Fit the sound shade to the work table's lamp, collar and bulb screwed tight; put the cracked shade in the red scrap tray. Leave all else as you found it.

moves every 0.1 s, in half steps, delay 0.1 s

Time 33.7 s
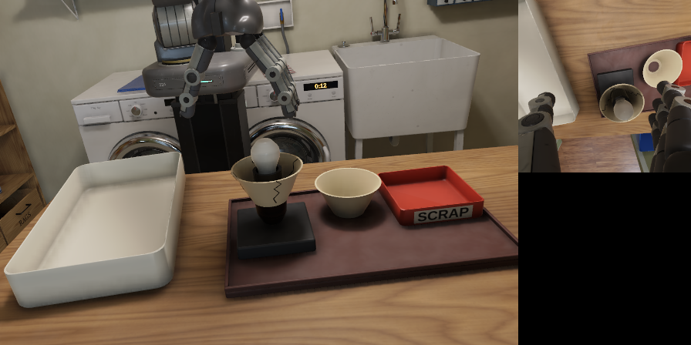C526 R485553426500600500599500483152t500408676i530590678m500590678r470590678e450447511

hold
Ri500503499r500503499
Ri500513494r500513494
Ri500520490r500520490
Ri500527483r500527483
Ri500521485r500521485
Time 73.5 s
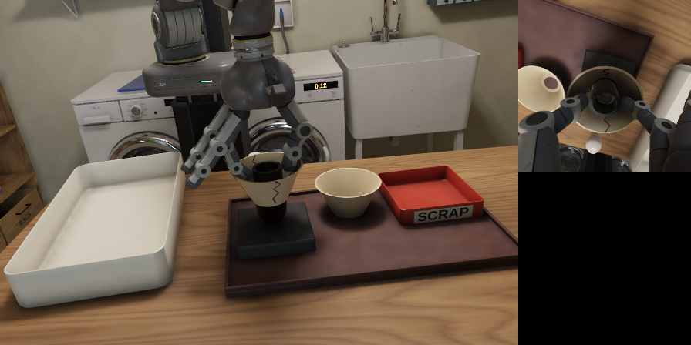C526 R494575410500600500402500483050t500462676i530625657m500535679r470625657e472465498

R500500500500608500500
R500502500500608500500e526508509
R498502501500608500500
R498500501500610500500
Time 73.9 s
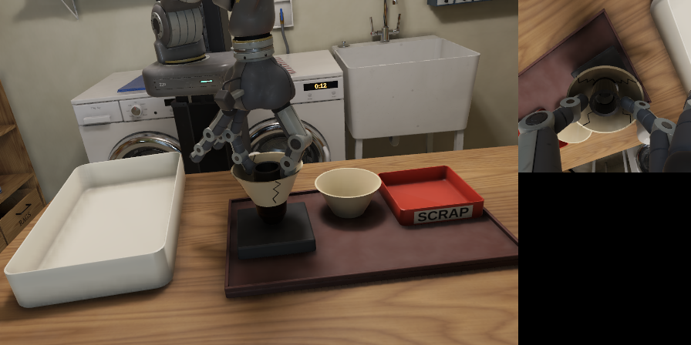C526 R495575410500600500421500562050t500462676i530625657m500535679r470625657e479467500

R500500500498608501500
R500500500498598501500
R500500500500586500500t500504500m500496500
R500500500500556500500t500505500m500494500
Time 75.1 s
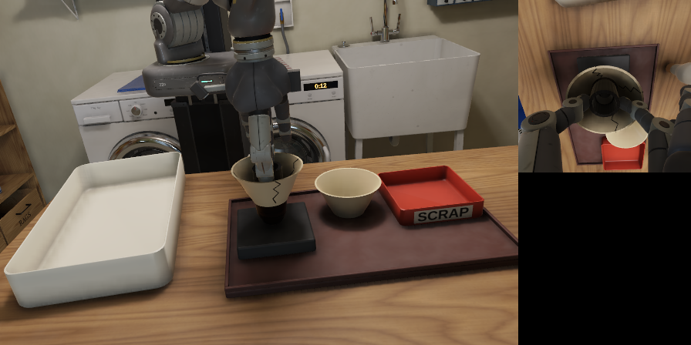C526 R495576410500600500504500600041t500466676i530615665m500531678r470616665e489471503

R499498498500416500500i500492505
R500498500500398500500i500492505r500499500
R500498500500392500500i500493504
R500498500500390500500i500493504
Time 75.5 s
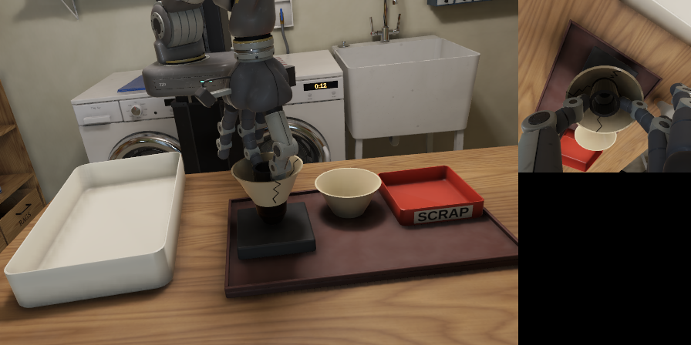C526 R495576410500600500441500581041t500466676i530606671m500531678r470603673e483469501

R500498500500390500500
R500498500500390500500
R500498500500392500500i500497501
R500498500500390500500
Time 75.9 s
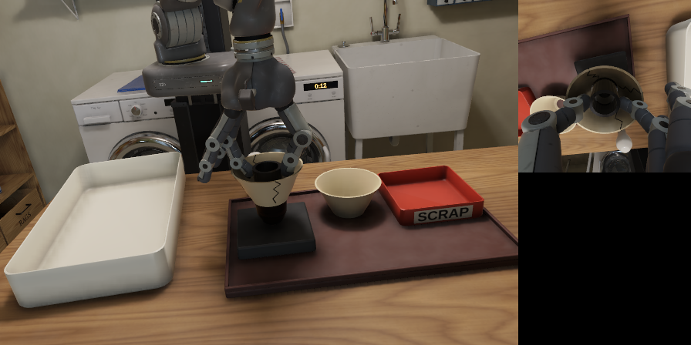C526 R494575410500600500401500510041t500467676i530600674m500531678r470602674e476466499

R500498500500390500500i500497501
R500498500502390499500i500496501
R500498500502392499500
R500498500500392500500
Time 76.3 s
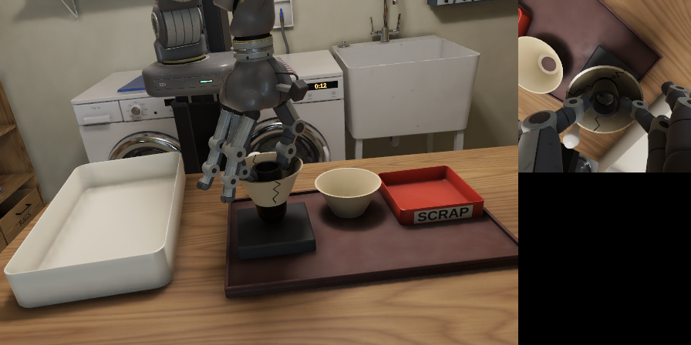C526 R494575410500600500426500433041t500467676i530595676m500531678r470602674e469465496

R500498500500392500500
R500498500500394500500
R500498500500394500500
R500498500500394500500
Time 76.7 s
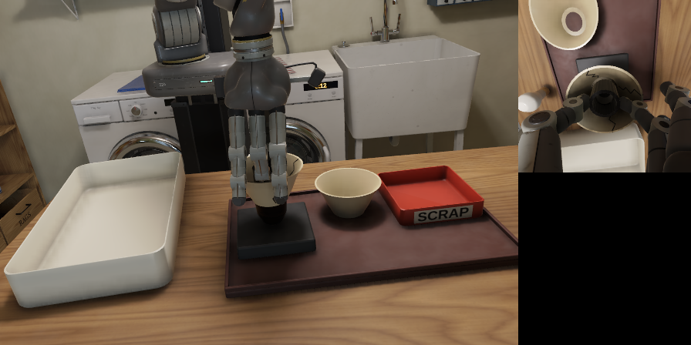C526 R494575410500600500499500400041t500467676i530594676m500531678r470602674e462464494

R500498500500396500500
R501498502500396500500
R501498502500396500500
R500498500500396500500
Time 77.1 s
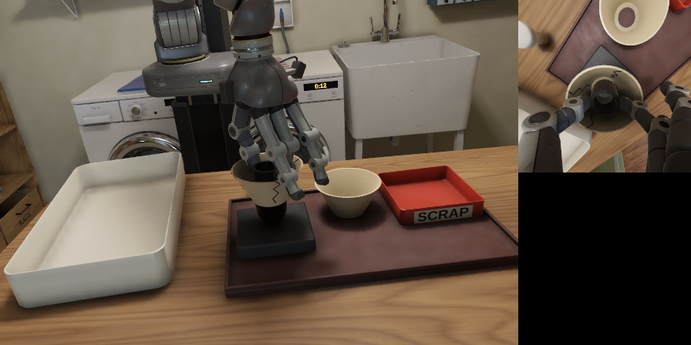C526 R494575410500600500571500430041t500467676i530594676m500531678r470602674e457465492

R500498500500396500500
R500496500500396500500
R500496500500396500500
R500498500500394500500
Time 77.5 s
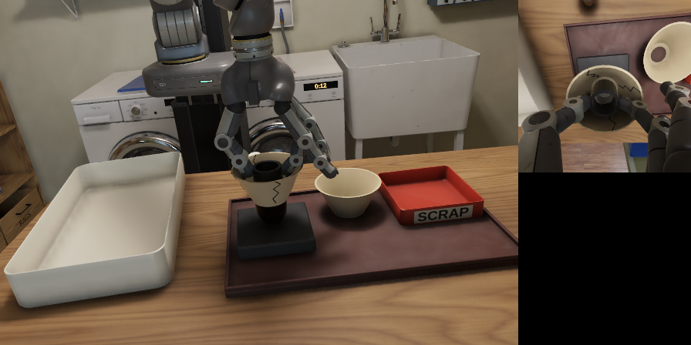C526 R494575410500600500600500502041t500466676i530594676m500531678r470602674e451466490

R500498500500394500500
R498496501500396500500
R498496501500396500500
R500498500500396500500
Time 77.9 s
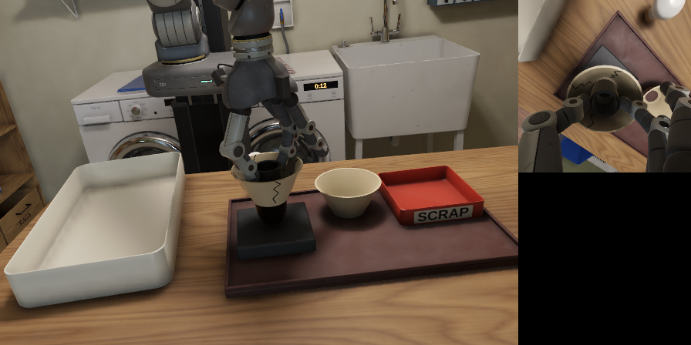C526 R495575410500600500568500574041t500466676i530594676m500531678r470602674e446467487

R500496500500404500500
R498496501498416501500
R500494500498444501500
R500490500500474500500
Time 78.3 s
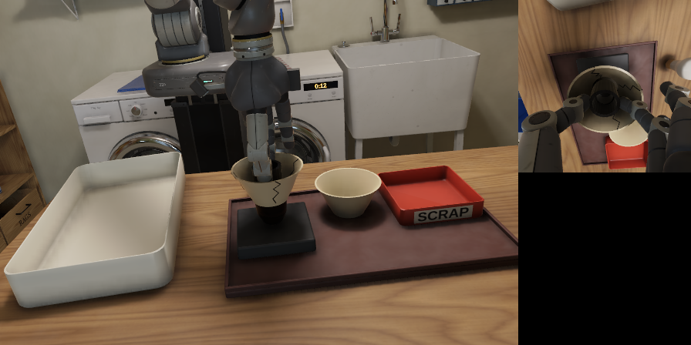C526 R494575410500600500506500600041t500467676i530594676m500531678r470602674e442469486

R500496500500492500500
R498500501500498500500
hold
R500498500
R500498500
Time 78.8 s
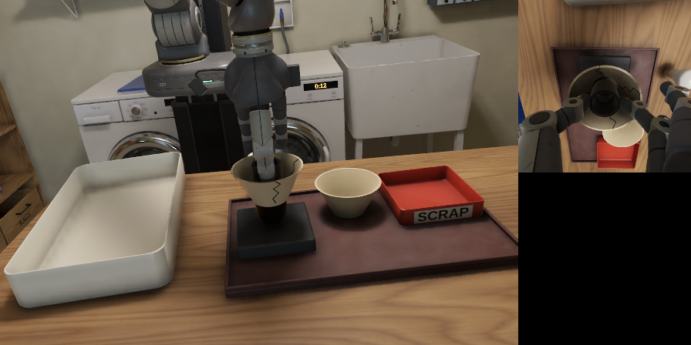C526 R494574410500600500499500600041t500467676i530594676m500531678r470602674e441469486

R500490500
R500478500
R500452500
R500430503
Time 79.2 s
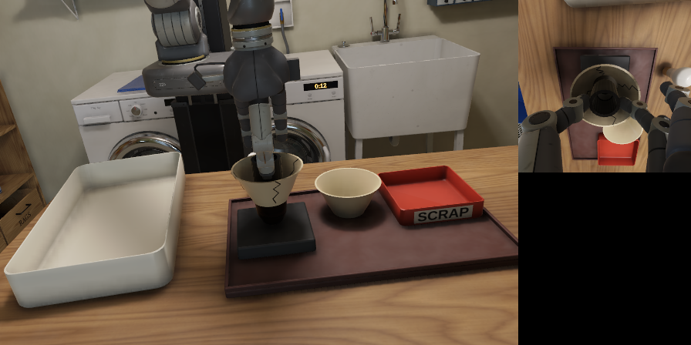C526 R494570410500600500499500600041t500467676i530594676m500531678r470602674e441468486

R503418510
R507420520
R515444540
R522478563
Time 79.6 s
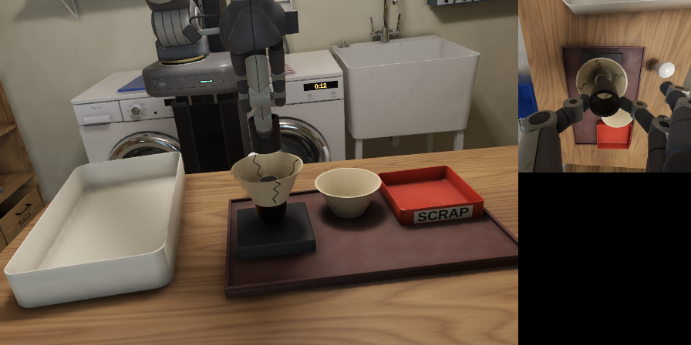C526 R496554414500600499499501600041t500467676i530594676m500531678r470602674e442462492

R532512583
R536538595
R536558595502502499500
R534568592
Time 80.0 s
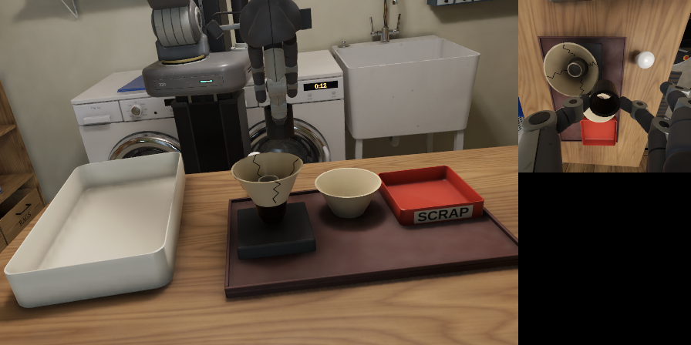C526 R503558432500600499500501600041t500467676i530594676m500531678r470602674e442454501

R532578583
R529586578
R528592573
R524592569
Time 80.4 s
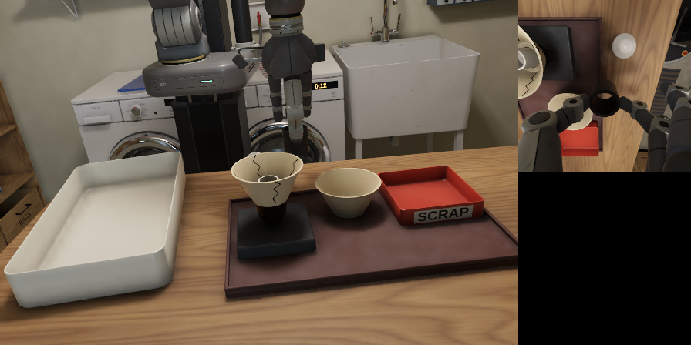C526 R509576450500600500500500600041t500467676i530594676m500531678r470602674e445452503

R521586558
R516576547500500500500
R510560531
R504544515
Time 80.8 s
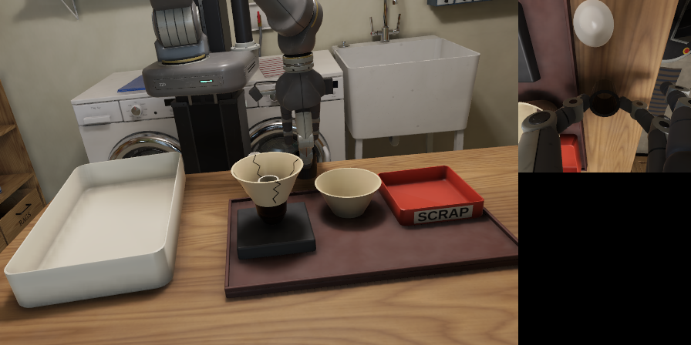C526 R514594462500600500500500600041t500467676i530594676m500531678r470602674e451457499

R501524504
R500510500
R500504500
hold
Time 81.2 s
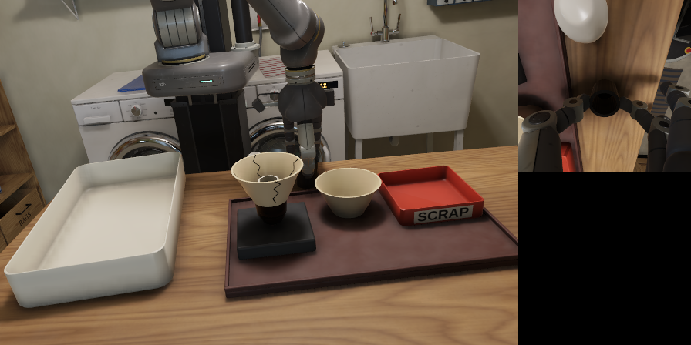C526 R514599463500600500501500600041t500467676i530594676m500531678r470602674e453459496

hold
R500500500t500509498m500486496r500503498
R500498500t500501500m500499500r500501500
Rt500499500m500501500
R500496500t500497500m500502500r500501499
R500488500t500496500m500503500
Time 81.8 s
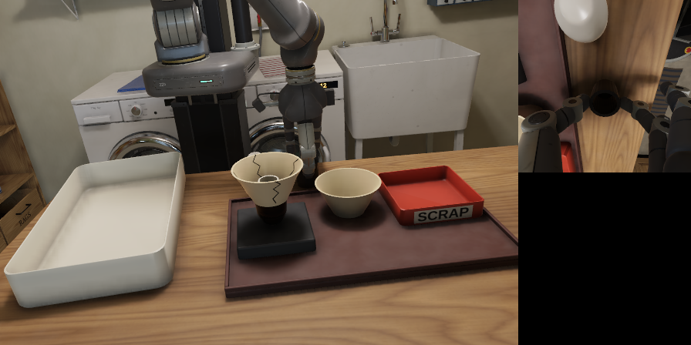C526 R514599463500600500500500600045t500465676i530594676m500533678r470602674e453459496

R497478500t500500499m500499500r500498501
R497458500t500493500i500512494m500507500r500509495
R499440496500502500500t500485500i500517491m500515500r500516490
R494424484t500477500i500521488m500523499r500517488
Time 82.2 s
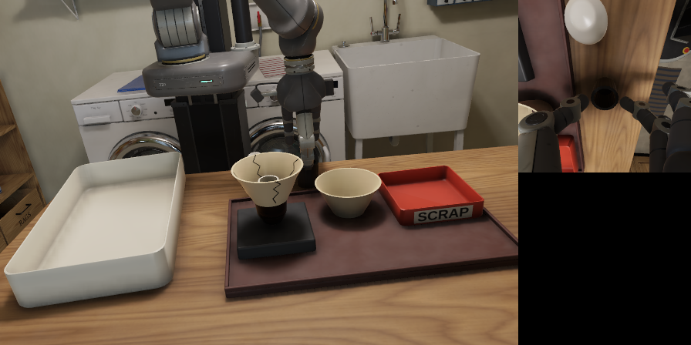C526 R514592463500600499501501600053t500461676i530600673m500537679r470606672e452457499

R488418471t500473500i500514491m500526500r500513490
R480420452t500473500i500512491m500526500r500509493
R476426434501502502500t500480500i500509493m500520500r500505496
R471436422t500486499m500512499r500504496
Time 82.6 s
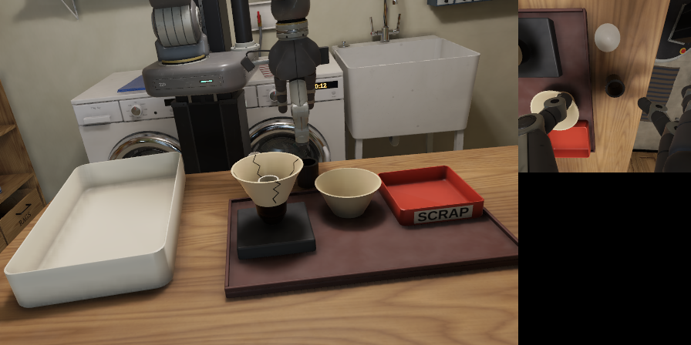C526 R511575455500600499501501600115t500431677i530620661m500569679r470621660e446451505

R469444414500502500500t500491499
R465458409500502500500
R464472408500502500500t500497500
R464488402500502500500t500499500
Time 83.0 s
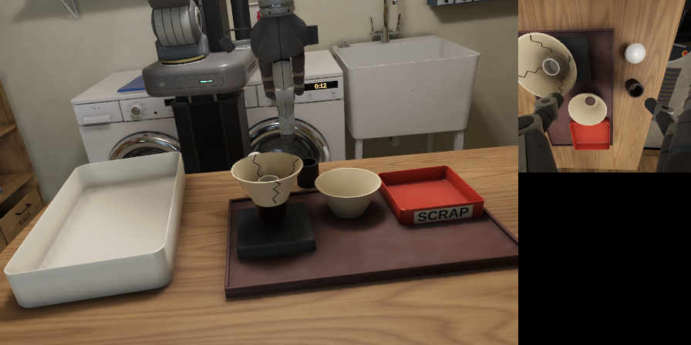C526 R504563436500600500503500600133t500421676i530624657m500577678r470624657e442453502

R465500404
R467508415498502501500t500501500
R472508430
R481506450
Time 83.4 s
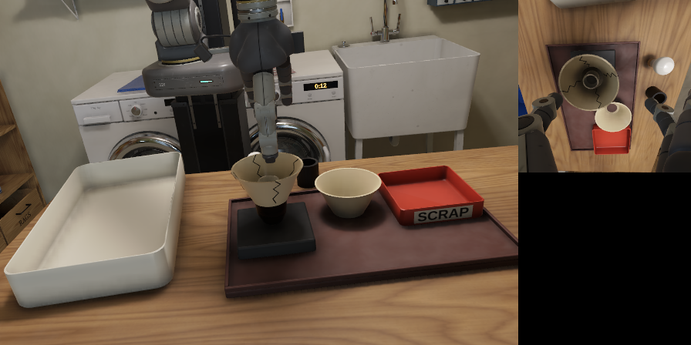C526 R497563416500600501504499600133t500421676i530624657m500577678r470624657e442461493

R488504471
R494502487
hold
hold
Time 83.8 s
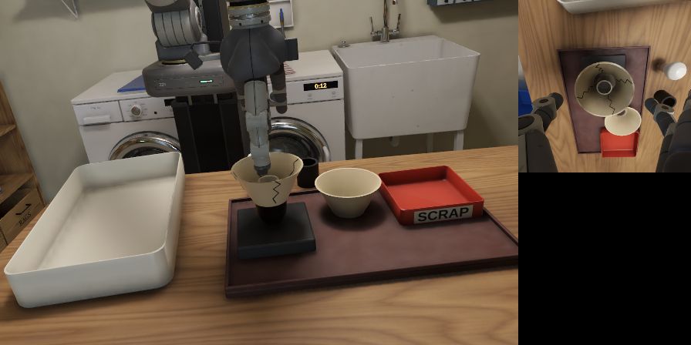C526 R494564410500600500504500600133t500421676i530624657m500577678r470624657e442466489

hold
R500508500
R500520500
R501536502
R501544502
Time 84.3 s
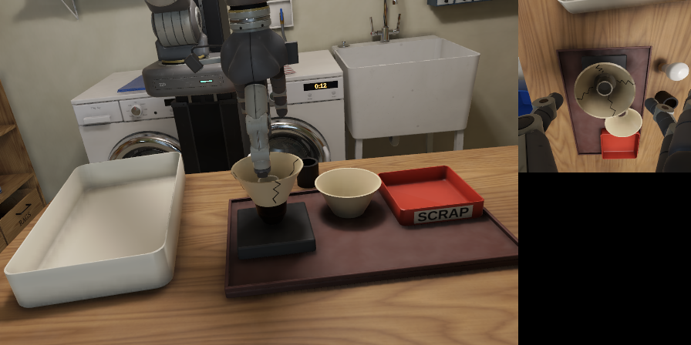C526 R494566410500600500504500600133t500421676i530624657m500577678r470624657e442466488

R500540500
R498528501t500504500m500496500
R498514501t500512500m500488500
Rm500488500
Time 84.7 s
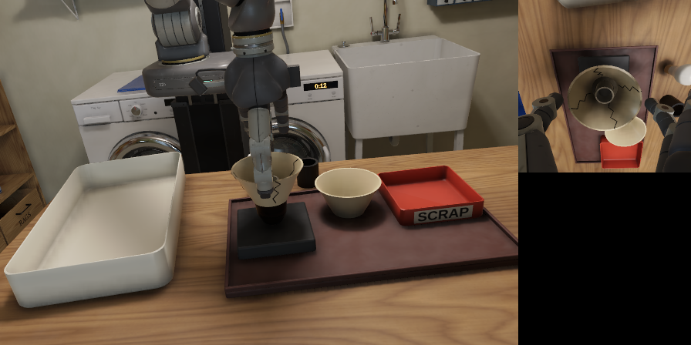C526 R494574411500600500504500600131t500422676i530624657m500576678r470624657e442469486

Rt500509500m500488500
Rt500501500m500495500
Rt500496501m500496501r500499501
Rt500500501i500497502m500492501r500495505
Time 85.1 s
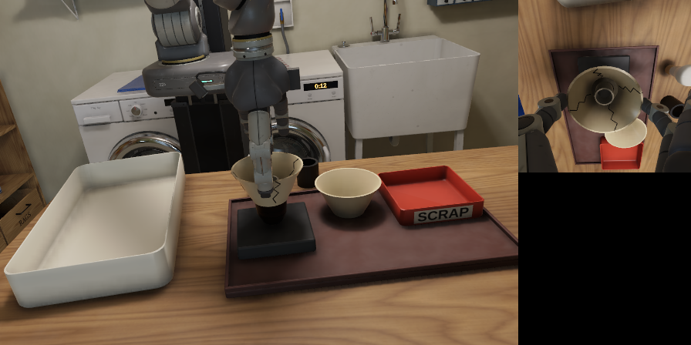C526 R494575411500600500504500600112t500430676i530624657m500565678r470624657e442469486

Rt500505502i500492506m500489501r500493506
R500492500i500493506r500493506
R500482500t500511501i500492506m500488500r500492506
R500462500t500511500i500492506m500488500r500492506
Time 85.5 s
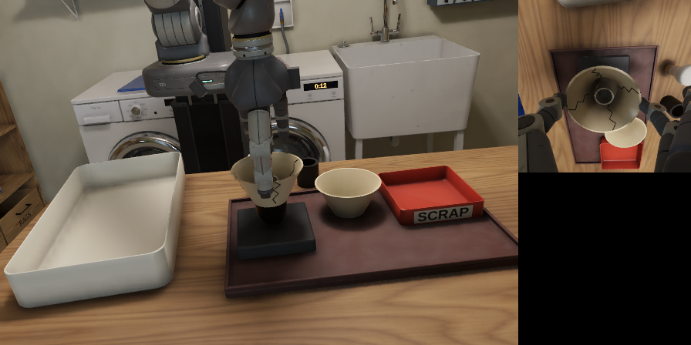C526 R494574411500600500504500600111t500428677i530618662m500562678r470618663e442469486

R503444500i500492506r500492506
R514436504t500508500i500492505m500487500r500492505
R528442508i500492505r500493504
R553464513
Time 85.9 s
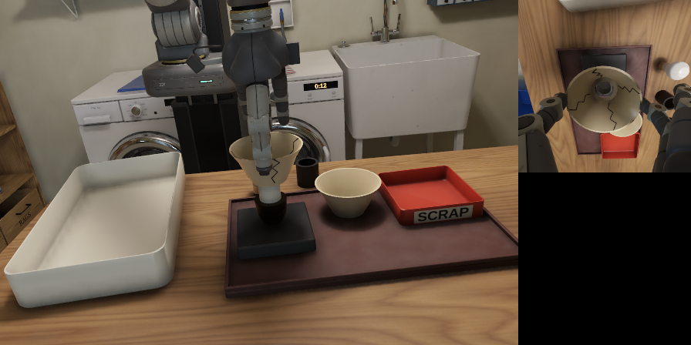C526 R496564411500600500504500600109t500430676i530609669m500562678r470609670e442465489

R576490519i500494503r500494503
R598514522r500494503
R609530526
R611536526i500496502r500495502
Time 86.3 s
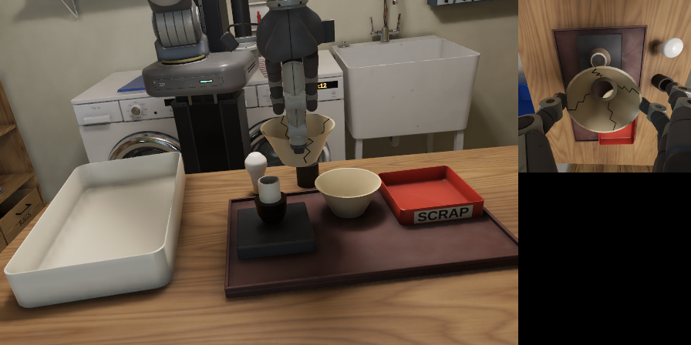C526 R511561415500600500504500600109t500429676i530601674m500562678r470601674e451467489

R611538526
R611536526i500496502r500496502
R610536527
R610538527
